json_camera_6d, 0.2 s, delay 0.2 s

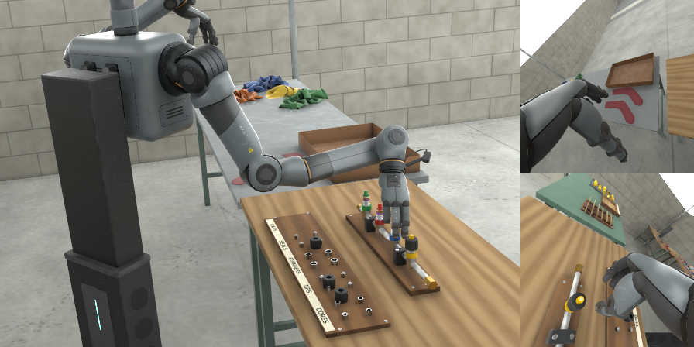R 348 135 1625, 7 94 33, -16 34 -93, 40, tips 16 19 124, 26 75 124, 6 75 125, -13 40 67. L -195 -430 2168, 7 94 33, -61 30 -73, 96, tips 17 13 122, 29 -106 123, 6 -107 125, -18 -107 121. Base. Camera 841, -7 -94 -34
{"right": {"position": [0.348, 0.135, 1.625], "rotation": [0.985, -0.010, -0.173, -0.159, 0.337, -0.928], "gripper": 0.040, "thumb": [0.016, 0.019, 0.124], "index": [0.026, 0.075, 0.124], "middle": [0.006, 0.075, 0.125], "ring": [-0.013, 0.040, 0.067]}, "left": {"position": [-0.195, -0.430, 2.168], "rotation": [0.789, 0.154, -0.594, -0.610, 0.304, -0.732], "gripper": 0.096, "thumb": [0.017, 0.013, 0.122], "index": [0.029, -0.106, 0.123], "middle": [0.006, -0.107, 0.125], "ring": [-0.018, -0.107, 0.121]}, "base": [0.000, 0.000, 0.000]}

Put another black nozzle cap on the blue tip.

{"right": {"position": [0.305, 0.168, 1.610], "rotation": [0.934, -0.170, 0.314, 0.351, 0.283, -0.893], "gripper": 0.040, "thumb": [0.016, 0.019, 0.124], "index": [0.026, 0.075, 0.124], "middle": [0.006, 0.075, 0.125], "ring": [-0.013, 0.040, 0.066]}, "left": {"position": [-0.195, -0.430, 2.168], "rotation": [0.789, 0.154, -0.594, -0.610, 0.306, -0.731], "gripper": 0.096, "thumb": [0.017, 0.013, 0.122], "index": [0.029, -0.106, 0.123], "middle": [0.006, -0.107, 0.125], "ring": [-0.018, -0.107, 0.121]}, "base": [0.000, 0.000, 0.000]}
